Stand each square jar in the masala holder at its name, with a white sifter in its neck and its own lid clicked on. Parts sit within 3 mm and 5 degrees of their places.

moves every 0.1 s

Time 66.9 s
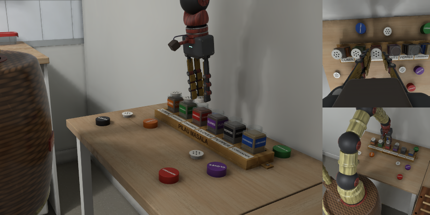C518 R530575507512599507551500414037e465425467

hold
R499501499
R499504499
R498505499
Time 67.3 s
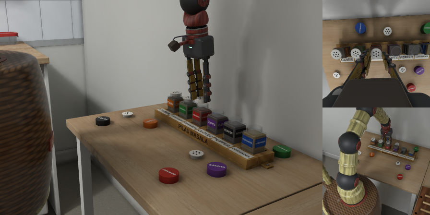C518 R530576507512599507551500414037e465426467

R499503499
R499503499
R499503499
R499503499
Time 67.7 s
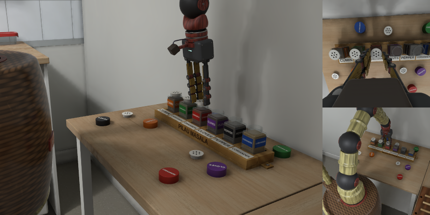C518 R530578507512599507551500414037e466427467

hold
R499500499
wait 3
R499498499500500500512
hold
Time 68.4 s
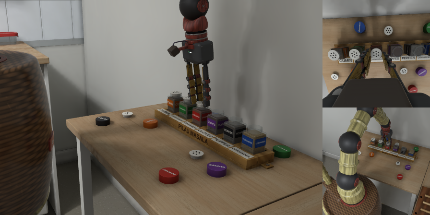C518 R530579507512599507551500414037e466428468

hold
hold
hold
hold
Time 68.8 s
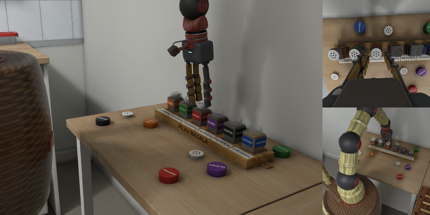C518 R530579507512599507551500414050e466428468

hold
hold
R497488500
R493479502500500500504
R481476510500500501500
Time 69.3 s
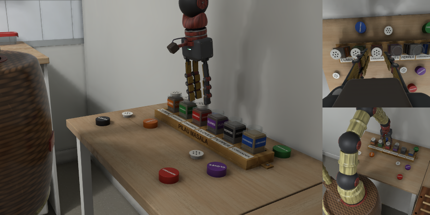C518 R529575507512599507551500414049e464425467

R468484517499500502500
R459497523498500503500
R456508525498500503500
R454515525498500504500
